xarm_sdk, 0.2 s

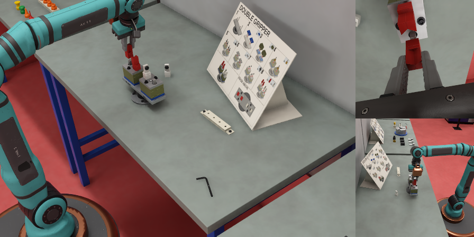R 560 121 187, 0 29 -96, -100 0 0, 21. Base. Camera -162 -1376 1119, 41 67 -62, 82 -57 -8
arm.set_servo_cartesian([560.1, 120.7, 187.4, -179.9, 16.9, -89.8])
arm.set_gripper_position(162)
base.move(0.0, 0.0, 0.0)

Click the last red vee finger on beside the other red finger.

arm.set_servo_cartesian([557.9, 123.2, 179.6, -179.9, 17.2, -89.8])
arm.set_gripper_position(1)
base.move(0.1, -0.1, 0.0)
